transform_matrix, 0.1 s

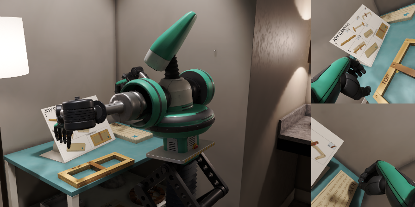R 656 -318 244, 14 1 -99, 99 7 14, 0, tips 15 43 124, 21 54 125, 4 50 125, -13 51 121, -28 53 110. L 410 280 163, 8 -6 -100, -85 52 -10, 37, tips 15 -21 125, 21 -73 125, 4 -72 125, -13 -73 122, -28 -75 109. Base. Camera -721 1118 676, 59 -78 -23, -80 -61 1
right matrix: -0.069 0.987 0.143 0.656 0.998 0.069 0.009 -0.318 -0.001 0.143 -0.990 0.244; gripper: 0.000; thumb: 0.015 0.043 0.124; index: 0.021 0.054 0.125; middle: 0.004 0.050 0.125; ring: -0.013 0.051 0.121; little: -0.028 0.053 0.110
left matrix: -0.523 -0.849 0.080 0.410 -0.852 0.520 -0.055 0.280 0.005 -0.097 -0.995 0.163; gripper: 0.037; thumb: 0.015 -0.021 0.125; index: 0.021 -0.073 0.125; middle: 0.004 -0.072 0.125; ring: -0.013 -0.073 0.122; little: -0.028 -0.075 0.109
base: 0.000 0.000 0.000

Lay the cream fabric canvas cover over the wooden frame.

right matrix: -0.069 0.987 0.147 0.656 0.998 0.069 0.009 -0.319 -0.001 0.147 -0.989 0.223; thumb: 0.016 0.047 0.123; index: 0.021 0.051 0.124; middle: 0.004 0.049 0.124
left matrix: -0.523 -0.849 0.077 0.409 -0.852 0.520 -0.058 0.279 0.010 -0.096 -0.995 0.142; index: 0.021 -0.073 0.126; middle: 0.004 -0.072 0.126
